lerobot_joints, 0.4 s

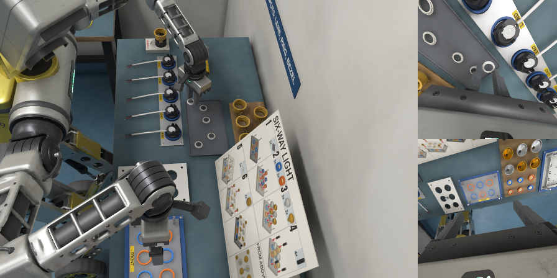R joints 14 110 9 115 -62 102 -153, 301 -390 311, 0 0 -100, 0 -100 0, 110. L joints 91 41 -107 102 87 -74 -83, 437 170 51, 0 0 -100, -57 82 0, 25. Torso joints 340. Base. Camera 318 -680 1081, 12 55 -83, 99 -11 7
{"right_j1.pos": 14.3, "right_j2.pos": 110.3, "right_j3.pos": 8.7, "right_j4.pos": 114.8, "right_j5.pos": -61.6, "right_j6.pos": 101.8, "right_j7.pos": -153.2, "right_grip.pos": 100, "left_j1.pos": 90.8, "left_j2.pos": 41.2, "left_j3.pos": -107.0, "left_j4.pos": 102.3, "left_j5.pos": 86.8, "left_j6.pos": -73.7, "left_j7.pos": -83.4, "left_grip.pos": 23, "t1.pos": 339.6, "forward.pos": 0.0, "left.pos": 0.0, "turn_left.pos": 0.0}

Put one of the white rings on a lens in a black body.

{"right_j1.pos": 14.4, "right_j2.pos": 110.3, "right_j3.pos": 8.7, "right_j4.pos": 114.8, "right_j5.pos": -61.5, "right_j6.pos": 101.9, "right_j7.pos": -153.2, "right_grip.pos": 100, "left_j1.pos": 95.6, "left_j2.pos": 49.5, "left_j3.pos": -107.8, "left_j4.pos": 110.5, "left_j5.pos": 88.4, "left_j6.pos": -76.0, "left_j7.pos": -43.5, "left_grip.pos": 20, "t1.pos": 339.2, "forward.pos": 0.0, "left.pos": 0.0, "turn_left.pos": 0.0}
